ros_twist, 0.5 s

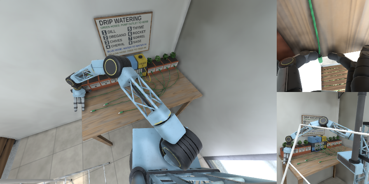R 516 746 805, -9 19 -98, -99 -11 7, 27, tips 0 -26 157, 30 122 159, 0 24 160, -30 125 157. Base. Head -2 54. Camera 13 201 1605, 59 -2 -81, -3 -100 0

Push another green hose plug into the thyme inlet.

twist: {linear: {x: 0.000, y: -0.001, z: 0.000}, angular: {x: 0.00, y: 0.00, z: 0.00}}
gripper: {position: 0.012}
thumb: {thumb_x: 0.000, thumb_y: 0.002, thumb_z: 0.000}
index: {index_x: 0.000, index_y: 0.000, index_z: 0.000}
middle: {middle_x: 0.000, middle_y: -0.014, middle_z: 0.000}
ring: {ring_x: 0.000, ring_y: 0.000, ring_z: 0.000}
cmd_vel: {linear: {x: 0.000, y: 0.000}, angular: {z: 0.000}}
head: {pan: 0.00, tilt: 0.00}
